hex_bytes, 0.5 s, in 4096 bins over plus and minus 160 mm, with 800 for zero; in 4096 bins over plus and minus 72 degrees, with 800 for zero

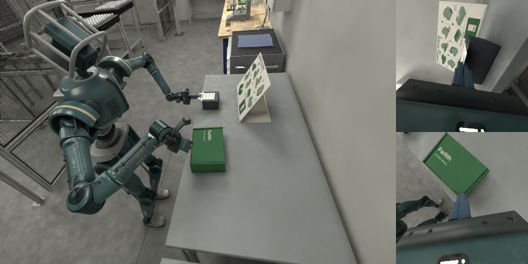R -110 606 537, 30 87 39, 79 0 -61, 0. L -74 745 1124, 99 -1 -14, 1 100 0, 0. Base. Camera 1701, -8 69 72, 99 11 0

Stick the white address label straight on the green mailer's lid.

98791F9C0800800800FFF7FF7A47E7800800800FFF800800800
